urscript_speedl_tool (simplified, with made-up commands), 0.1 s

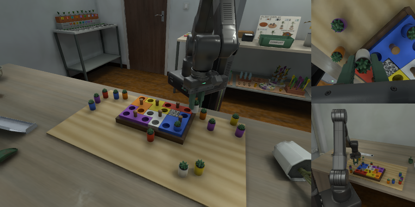R 161 347 526, 1 100 0, -90 0 -43, 28. Base. Camera 454, 0 54 84, 100 0 0

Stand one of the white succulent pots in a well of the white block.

speedl(in_tool([-0.136, 0.204, -0.069, 0.00, 0.00, 0.00]), a=5)
rq_move(195)
set_base([0.000, 0.000, 0.00])
